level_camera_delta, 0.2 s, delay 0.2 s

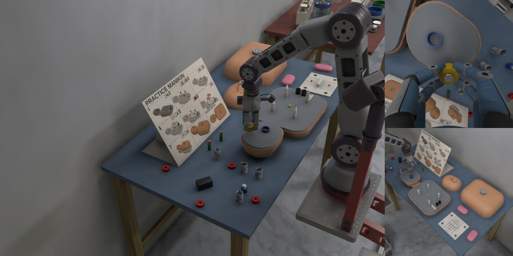R 181 977 1313, 0 100 1, -2 1 -100, 13, tips 20 -14 145, 18 15 146, -18 17 146, -18 -17 146. Base. Camera 1108, -3 60 80, 100 5 0

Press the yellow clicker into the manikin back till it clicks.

R571489578500516499487t499520490i500468483m500467482r500533482 B500500500
